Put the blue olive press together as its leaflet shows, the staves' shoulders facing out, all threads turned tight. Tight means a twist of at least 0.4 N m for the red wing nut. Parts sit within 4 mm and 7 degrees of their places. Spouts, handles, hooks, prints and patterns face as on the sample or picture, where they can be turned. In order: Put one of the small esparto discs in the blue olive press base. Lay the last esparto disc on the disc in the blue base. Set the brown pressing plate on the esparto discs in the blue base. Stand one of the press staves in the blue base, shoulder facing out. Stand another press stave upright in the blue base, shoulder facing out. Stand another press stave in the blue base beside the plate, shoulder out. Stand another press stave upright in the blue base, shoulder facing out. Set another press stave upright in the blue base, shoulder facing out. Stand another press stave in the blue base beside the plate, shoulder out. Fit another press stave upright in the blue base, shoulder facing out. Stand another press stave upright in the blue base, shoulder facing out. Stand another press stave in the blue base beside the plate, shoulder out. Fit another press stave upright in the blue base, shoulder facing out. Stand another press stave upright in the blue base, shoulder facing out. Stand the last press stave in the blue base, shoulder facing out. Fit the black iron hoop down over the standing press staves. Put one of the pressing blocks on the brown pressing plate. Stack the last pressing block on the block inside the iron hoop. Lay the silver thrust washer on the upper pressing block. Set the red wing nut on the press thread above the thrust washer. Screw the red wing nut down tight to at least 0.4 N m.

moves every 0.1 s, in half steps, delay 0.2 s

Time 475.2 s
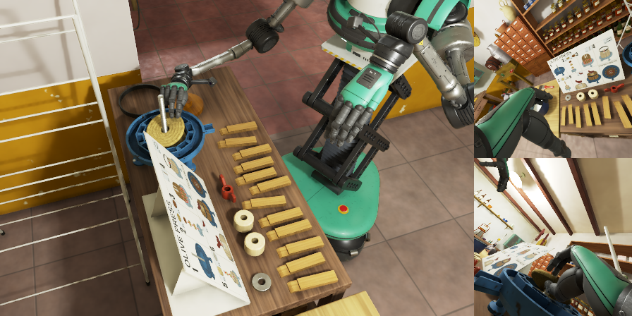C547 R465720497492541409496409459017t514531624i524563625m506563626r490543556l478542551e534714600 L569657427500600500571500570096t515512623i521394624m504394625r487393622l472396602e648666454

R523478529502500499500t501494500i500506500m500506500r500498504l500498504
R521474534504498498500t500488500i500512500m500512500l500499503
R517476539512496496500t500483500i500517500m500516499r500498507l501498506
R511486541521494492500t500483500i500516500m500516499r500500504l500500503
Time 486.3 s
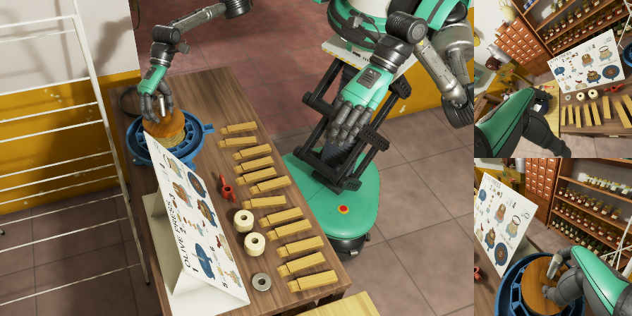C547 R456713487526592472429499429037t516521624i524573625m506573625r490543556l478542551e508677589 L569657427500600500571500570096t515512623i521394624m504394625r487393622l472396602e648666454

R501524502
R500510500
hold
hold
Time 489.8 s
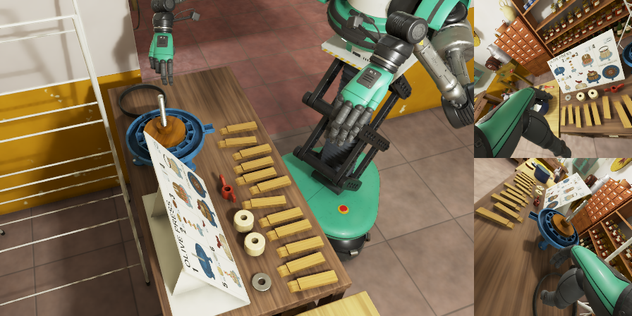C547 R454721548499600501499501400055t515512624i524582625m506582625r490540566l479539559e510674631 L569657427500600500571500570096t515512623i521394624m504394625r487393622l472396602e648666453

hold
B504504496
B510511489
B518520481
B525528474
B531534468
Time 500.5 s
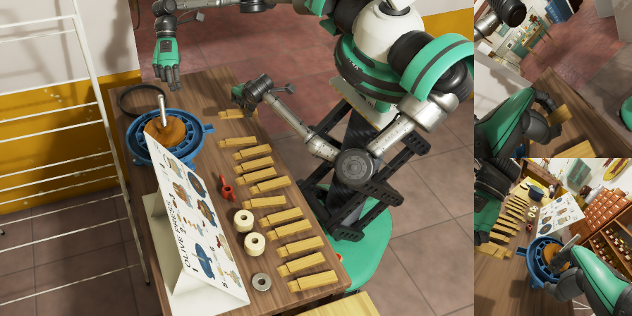C547 R467704515511599491506491401023t515528624i523565626m506566625r490540566l479539560e521675593 L518726513485599508516510402025t515472624i523432625m506432625r490457556l478458551e587702431

R557442425488464488500e472496443 L491472433520534546500
R557444425488464490500 L491474433520532546500
R558444424488464490500 L491474433520532546500
R559446426490464489500 L491474433520534546500
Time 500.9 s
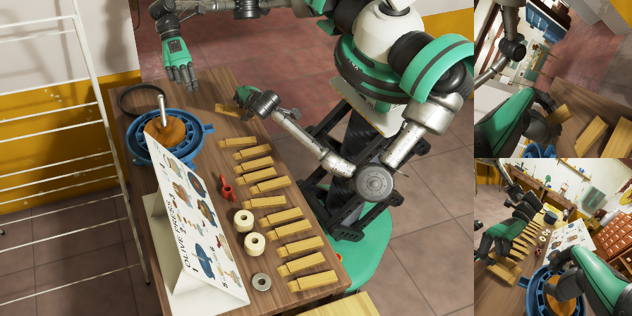C547 R479692499521597488531481407023t515528624i523565626m506566625r490540566l479539560e516675581 L516719501459587528488525404025t515472624i523432625m506432625r490457556l478458551e597704421

R557448427490466489500 L489474432520534546500
R552452430490468489500 L486476431520534546500
R545466442491472491500 L487476433520534546500
R537484457493480495500 L486476436520534546500
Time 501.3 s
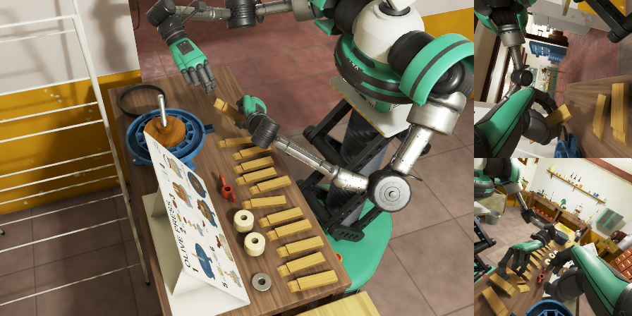C547 R492681484532594488551472419023t515528624i523565626m506566625r490540566l479539560e512674565 L513712487443564551457530415025t515472624i523432625m506432625r490457556l478458551e604706418

R524498477496490497500 L487478442517530543500
R513506491 L489480450514526538500
R504506498499500498500 L492484466511518526500
R500502500 L495490480507512514500
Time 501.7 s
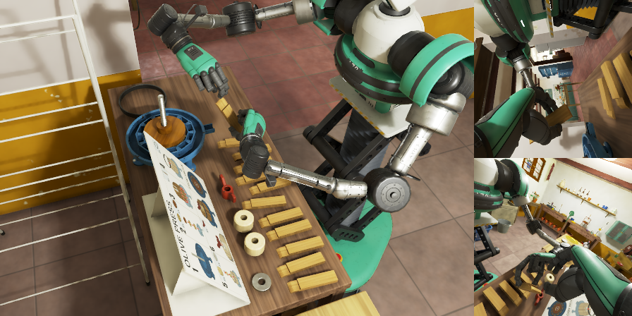C547 R497679477535593488558468425023t515528624i523565626m506566625r490540566l479539560e511675559 L510707475441538571432523431025t515472624i523432625m506432625r490457556l478458551e601705419

L497496490502506508500
hold
hold
hold
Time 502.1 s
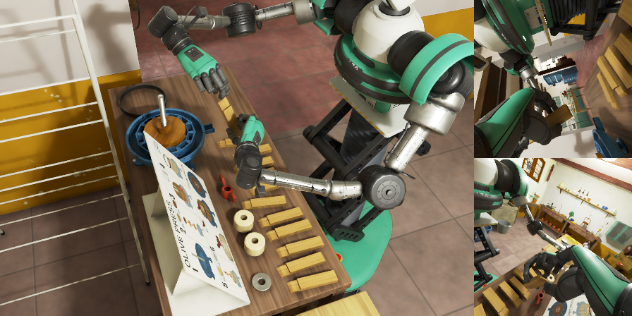C547 R498680477536593488558468425023t515528624i523565626m506566625r490540566l479539560e511675559 L509705472442531575426520435025t515472624i523432625m506432625r490457556l478458551e599704420

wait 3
R502504499
R505508497500498500500
R510518497
R513526496501498502500e503508510
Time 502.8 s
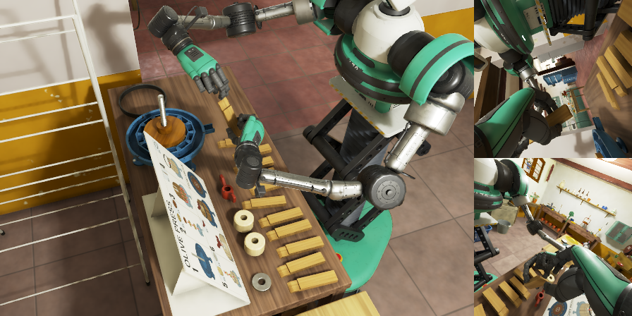C547 R498680477536593488558468425023t515528624i523565626m506566625r490540566l479539560e512675559 L509705473442531575426520435025t515472624i523432625m506432625r490457556l478458551e599704420

R515534495
R515536495
R513536496
R512530496t500504500i500496500m500497500
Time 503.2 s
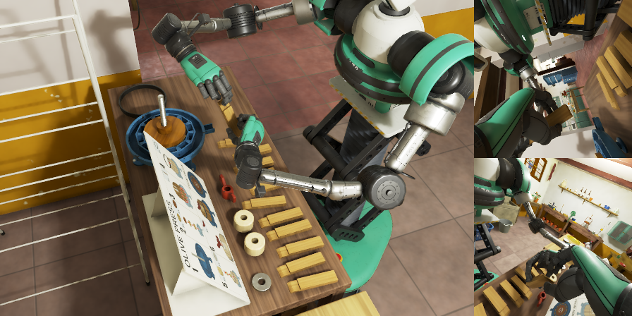C547 R500686476535593489559469425023t515528624i523565626m506566625r490540566l479539560e513678560 L509705473442531575426520435025t515472624i523432625m506432625r490457556l478458551e599704420

R510522497t500506500i500493500m500495500
R506514499t500506500m500495500
Rt500505500i500495500m500495500
Rt500503499i500497499m500499499
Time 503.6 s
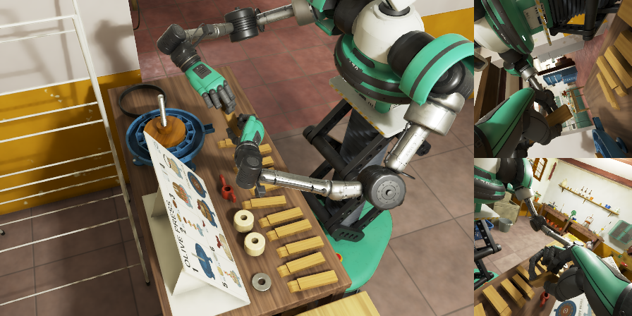C547 R503692475535593489559468426015t515532625i523561626m506562625r490540566l479539560e514681561 L509705473442531575426520435025t515472624i523432625m506432625r490457556l478458551e599704420

Rt500507498i500495498m500498499r500500498l500500498
Rt500508497i499495498m500498498r500500497l501500497
Rt500509497i499494498m500496498
Rm500496499r500500497l501501497 Lt500495499i500503500
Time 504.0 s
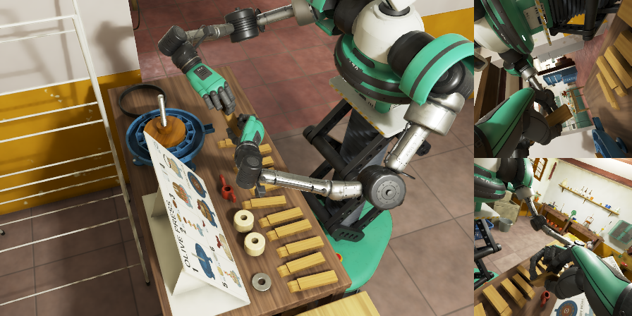C547 R503692475535593489559469425011t515534624i524559626m506560625r490540565l478539559e514681561 L509705473442531575426520435025t515472624i523432625m506432625r490457556l478458551e599704420

Rt501508498m500497499r500500497 Lt500498500i500501500m500501500
Rl500500498 Lt500501500i500499500m500499500
Rr500500497l500500498 Lt500501500m500498500
Lt500502500i500498500m500498500
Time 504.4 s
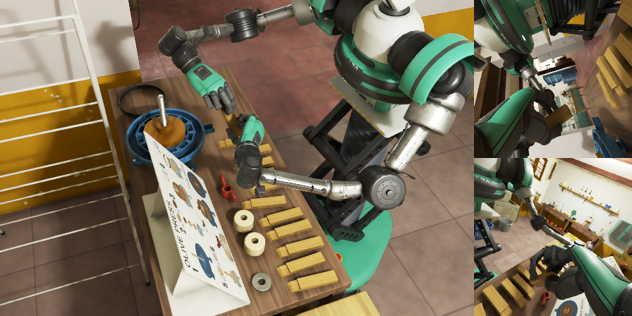C547 R503692475535593489559469425010t515534624i524559626m506559625r490540561l479540555e514681561 L509705473442532575426520435026t515473624i524432625m506432625r490457556l478458551e599704420

Rr500501497l500501498 Lt500502500i500497500m500497500
Lt500502500m500498500
Rr500501498l500501498 Lt500504500i500499500r500501502l500500502
Li500499500r500502506l501502505
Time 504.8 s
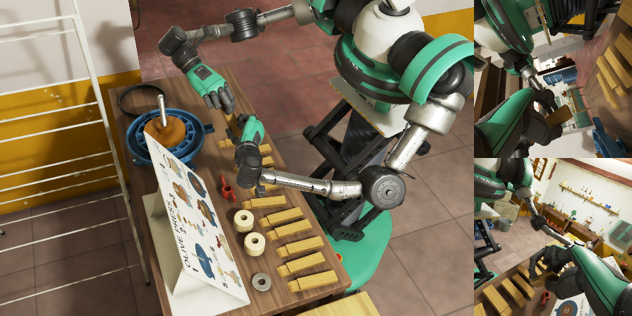C547 R503692475535593489559469425010t515534624i524558626m506559625r490541558l478541553e514681561 L509705473442531575426520435031t515475624i524429625m506429625r490457556l478458551e599704420

Lr500502504l500502503
Rr500501499l500501499 Lm500499500r500501507l501502505
Lr500501505l500500503
hold
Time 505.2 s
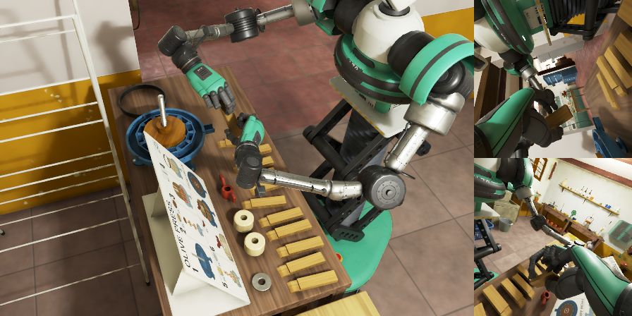C547 R503692475535593489559469425010t515534624i524558626m506559625r490541557l478542551e514681561 L509705473442531575426520435035t515478624i524428625m506428625r490459561l478460555e599704420

Rr499501499 L504498496r500500502l500500502
L508496489499500498500l501501502
R496496502 L516494483498498496500r500500501l501500501
R492492506500502500500 L522494480496496493500l501500501
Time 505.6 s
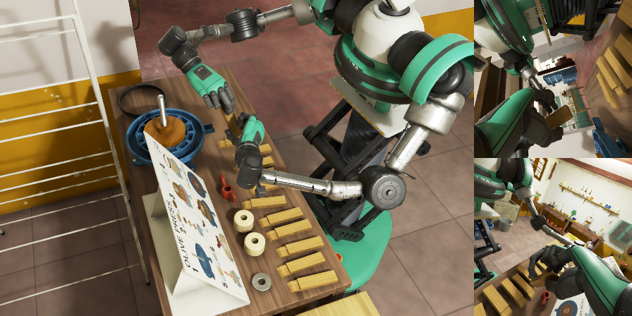C547 R502692475535593489559469426010t515534624i524558626m506559625r490542556l478542551e514681561 L510705472442532575427520435036t515478624i524428625m506428625r490460565l478461559e599704419

R479488508501510502500 L522502491493490486500
R467488510504520503500 L520514508488484475500
R453490508508536503500 L515528530482478464500e527498482
R444494503511550504500 L509538545477472458500
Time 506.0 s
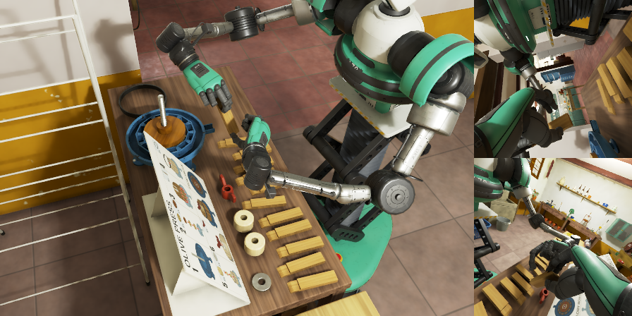C547 R498691477534593487554470421010t515534624i524558626m506559625r489542556l478542551e513680563 L514706470441542569434524429036t515478624i524428625m506428625r490460566l479461560e605705416

R437498500513558503500 L506542553476470456500
R437502498513560505500 L505544555477470453500
R436500496513562505500 L502544555477470453500
R436500496513562505500t502509497r500501500 L502544553477468453500
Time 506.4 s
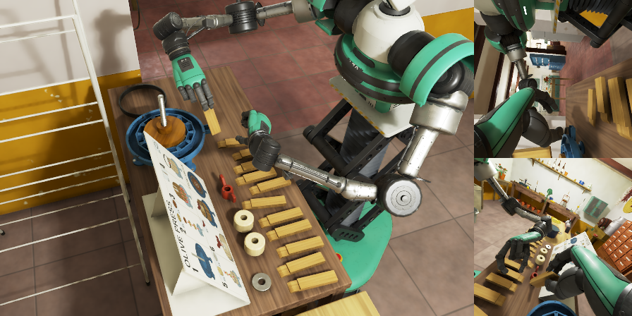C547 R485690477526595484520479404010t515534624i524558626m506559625r489542556l478542551e513677569 L516716479447570548458528414036t515478624i524428625m506428625r490460566l479461560e606704414

R436502496513562505500 L502544555475468454500
R435502494514562506500e496480511 L502544555475470454500
R435502494514564506500e493476504 L501544555477470453500
R435502494514564506500e493476495 L502546553477468453500
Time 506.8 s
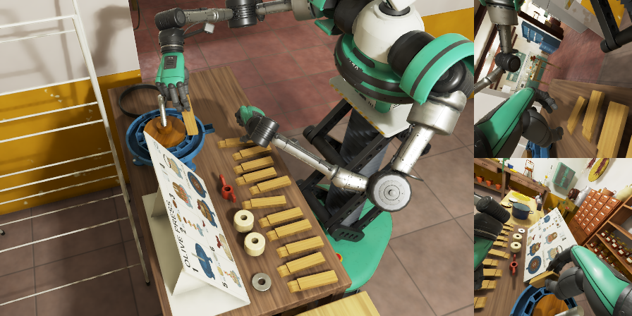C547 R471691476516598485477489403010t516534624i524559626m506560625r490543556l478542551e513674572 L517726490466591524487520403036t515478624i524428625m506428625r490460566l479461560e599702417

R435502494514562506500 L500542549480470459500
R435500494514562506500 L501536542482476464500
R435504494513564505500 L501528529487482473500
R436504492513562505500 L500516518490490485500
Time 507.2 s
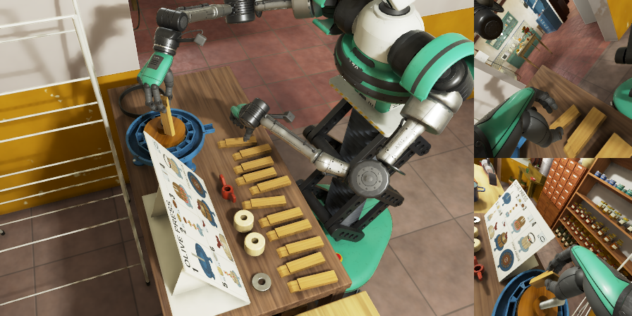C547 R457691476507599490437496422010t516534624i524559626m506560625r490543556l478542551e511669569 L518736499493600505511505401036t515478624i524428625m506428625r490460566l479461560e589700425

R441510494514558506500 L500506509496494493500
R449518496514554506500 L501502502499498498500
R462528503511542504500 L502500499
R472532512506526504500
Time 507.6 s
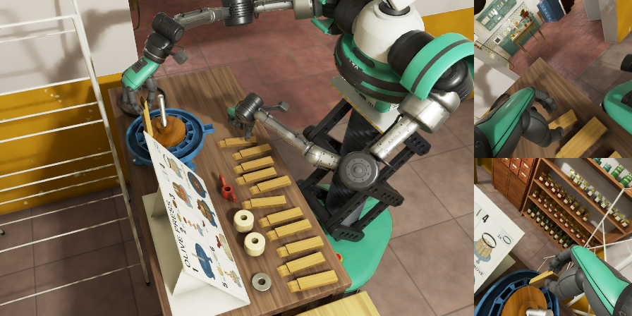C547 R444693475501600497411500454010t516534624i524559626m506560625r490543556l478542551e509666558 L518738501501600500516500401036t515478624i524428625m506428625r490460566l479461560e586699428

R481530521504514503500
R488522526
R495514521
R497508513
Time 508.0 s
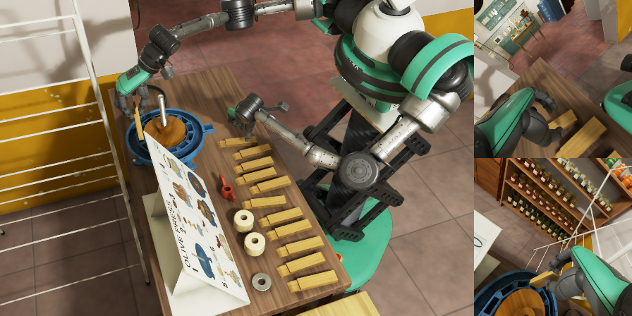C547 R440699479499600500406499466010t516534624i524559626m506560625r490543556l478542551e510668557 L518738501500600500516500401036t515478624i524428625m506428625r490460566l479461560e586699428

hold
hold
hold
hold
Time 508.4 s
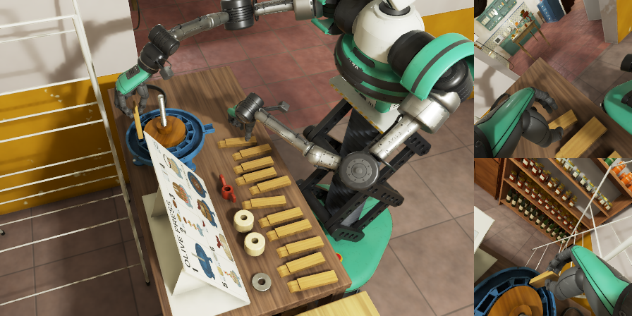C547 R439700480499600500406499466010t516534624i524559626m506560625r490543556l478542551e510668558 L518738501500600500516500401036t515478624i524428625m506428625r490460566l479461560e586699428

hold
L500504500
R500500500500502500500 L500508500
R500502500500504500500 L501516502
R502506499 L501522502
R502508499501502502500 L502526499
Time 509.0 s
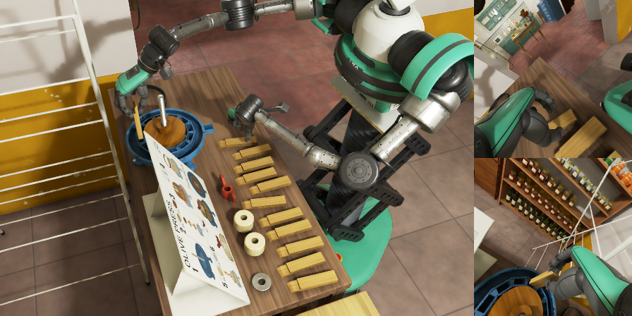C547 R439701480499600500405499467010t516534624i524559626m506560625r490543556l478542551e510668558 L518740501500600500516500401036t515478624i524428625m506428625r490460566l479461560e587700429

R500510500501502502500 L502526499
R500510500 L500522500
R500512500 L501516502
R500510500 L500510500
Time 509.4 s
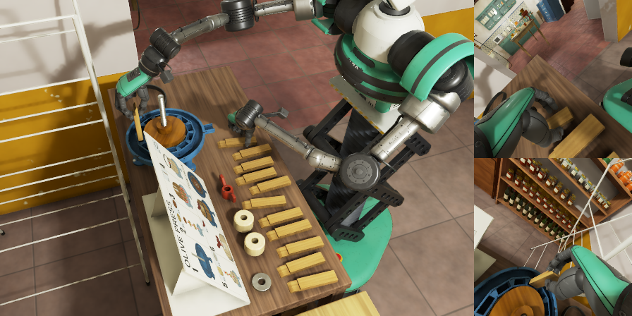C547 R439703480499600501405499469010t516534624i524559626m506560625r490543556l478542551e510669558 L518745501500600500516500401036t515478624i524428625m506428625r490460566l479461560e588702429

R500508500 Lt500498500i500502500m500502500
R502504499 L500502500t500496500i500508500m500508500
R503504501 Li500507500m500510500
Lt500496500m500505500
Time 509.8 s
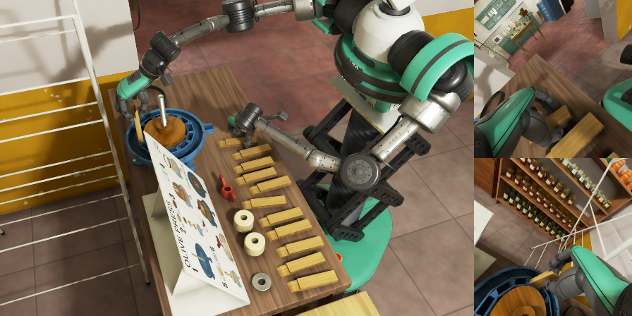C547 R439705480499600501405499469010t516534624i524559626m506560625r490543556l478542551e510670558 L518747501500600500516500401032t515477624i524430625m506430625r490460566l479461560e588702430

Lt500501500m499500500
Lt500496499m500501499r500500499l500500499
Lt501491498i499503499m500503498r500500497l500500497
hold
R500498500 Li500504499m500504499r500500497l501500497
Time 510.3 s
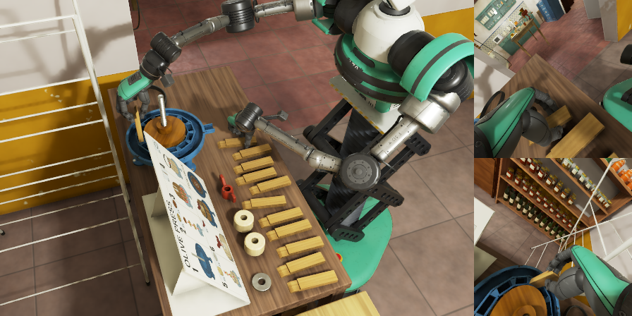C547 R439705480499600501405499469010t516534624i524559626m506560625r490543556l478542551e510670558 L518747501500600500516500401025t515475624i524434625m506435625r490460565l479461558e588702430

Li500504499r500500497l501499498
Lt500493499l501499498
Lr500500497l500500498
R500502500t503508498i499493498m500498500 L500496500
R500508500 L500494500r500499497l500500498
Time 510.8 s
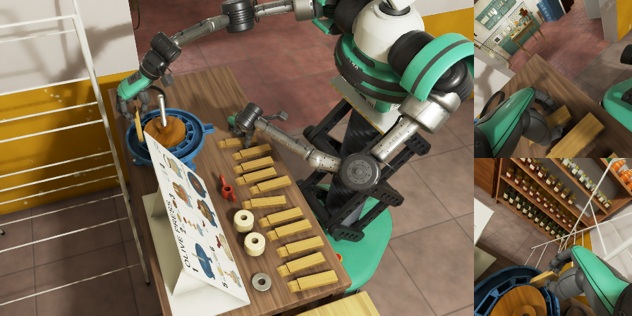C547 R439705480498600501405499469010t516534624i524559626m506560625r490543556l478542551e510670558 L518747501500600500516500401025t515474624i524435625m507435625r490460561l479460555e588702430

R500514500 L500486500
R500518500e498500501 L500478500501502502500
R502516499501500497500 L501464502r500499498l500499498
R500510500t501507498i499495498 L503454501501502502500
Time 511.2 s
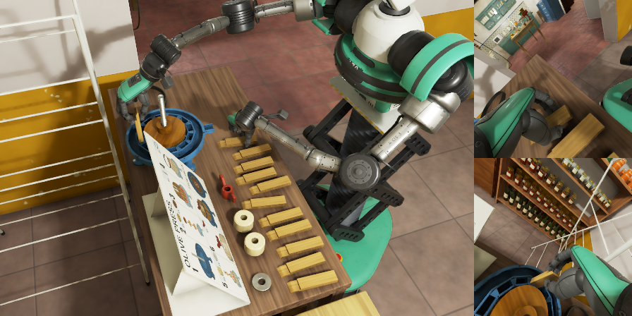C547 R439708480499600501405499469010t516534624i524558626m507559625r490543556l478542551e510671559 L518744501500600500516500401025t515474624i524435625m507435625r490459558l479460553e588701429

R502504499500500500500t500502500i499498500m500499500 L502442499502502504500
Rt500499500i500501500m500501500 L502438499503504505500r500499499l500499499
Rt500499500i500501500m500502500 L501434497504506509500
R500500500t500498500i500502500m500503500 L500434496507506510500
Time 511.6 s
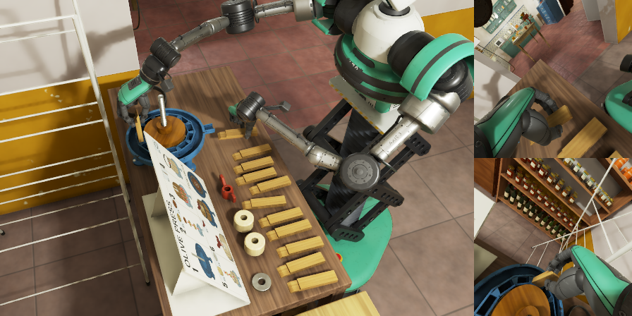C547 R439709480499600501405499469012t516533624i524559626m507560626r490543556l478542551e510671558 L519733501497600502514502401025t515474624i524435625m507435625r490458556l478459551e586699427

R500492500t500498500i500503500m500503500 L500440491509508513500
R500478500t500495500i500506500m500505500r500499501l500499501 L500450487509512518500
R500456500t500497500r500500503l501498504 L498462479511516522500
R500438500500498500500r500499504l500499503 L497472475512518525500
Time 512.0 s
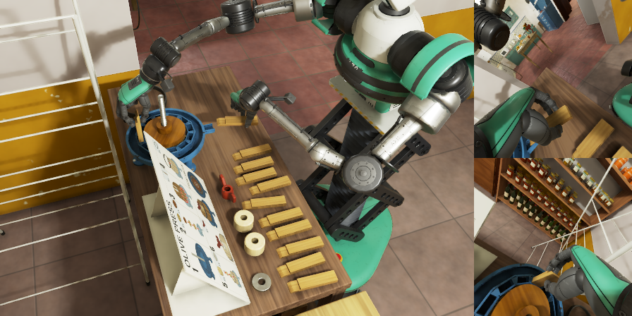C547 R439707480499600501405500469018t516530624i524562626m507564625r490543556l478542551e510670558 L518721500487599508507509401025t515474624i524435625m507435625r490458556l478458551e587697423

R502422499497494499500r501497505l501498505 L495480471514518529500
R506414499497486499500t499500500r500498505l500500503 L496484469518520531500
R516420501495474498500r500499505l500500503 L495486467518522531500
R530436501492462497500l500500502 L495488467516522532500
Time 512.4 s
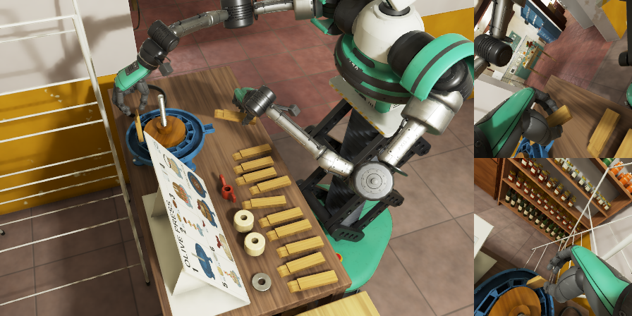C547 R440693480499600500407499464023t516528624i524566626m507566625r490540562l478540556e509665558 L517716495470593521491519402025t515474624i524435625m507435625r490458556l478458551e593699419

R547458501487450495500r500500502 L493488468516522532500
R558478500487442495500r500500501e506508548 L493488468516522532500
R565488501487438495500r500500501l501500501 L494490465516520532500
R569490499486436494500 L492490466516520532500
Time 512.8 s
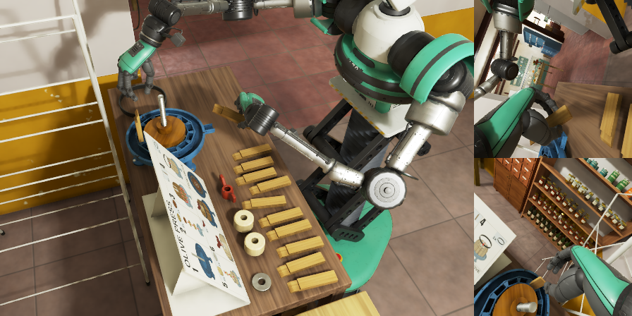C547 R448683480503600493423498436023t515528624i524566626m507566625r490540565l478540558e510665566 L515713488454580538470526408025t515474624i524435625m507435625r490458556l478458551e600702417

R568490498486436494500 L493490468518522531500
R568490498484436495500l500499501 L493488468518522531500
R566492498484436495500 L490488467516522532500
R566494498486436494500 L491490469516520532500
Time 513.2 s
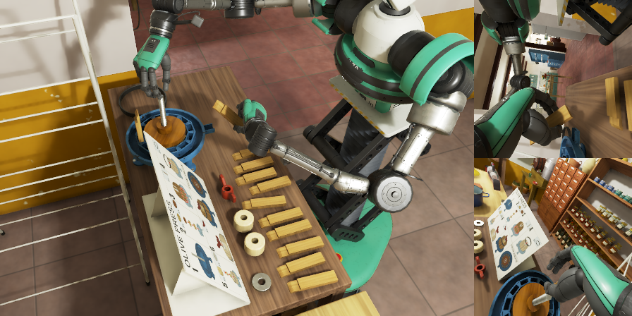C547 R463680479511598486459491409023t515528624i524566626m507566625r490540566l479540559e511668571 L513710482444563554451528418025t515474624i524435625m507435625r490458556l478458551e603705417

R568492498486436494500 L492490470515520530500
R568492498486436494500 L492490470514518529500
R567492496486434494500 L492490475512516525500
R567494496488434493500 L493494481510512520500
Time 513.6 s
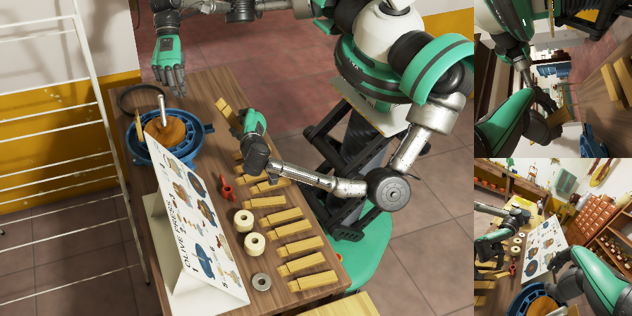C547 R477678479521596483503482402023t515528624i524566626m507566625r490540566l478539560e511671569 L511707476441543569434524429025t515474624i524435625m507435625r490458556l478458551e601705420

R567494496488436493500 L496496487506508513500
R564496495488440493500e497502463 L497498495504506507500
R555502495488452495500 L499498498
R543508497492464497500
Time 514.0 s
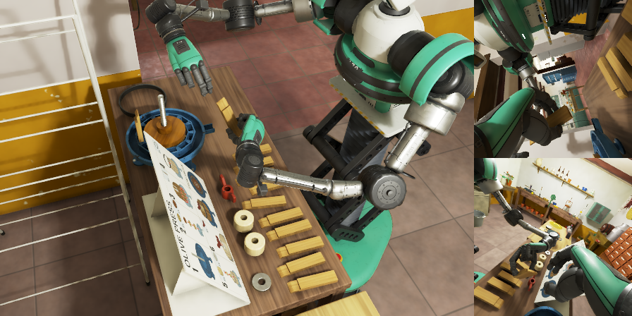C547 R491677478532594486544472415023t515528624i524566626m507566625r490540566l478539560e511673561 L510706473442532575427521435025t515474624i524435625m507435625r490458556l478458551e599705421

R528512497496480497500
R514512497499492498500
R506508499
hold
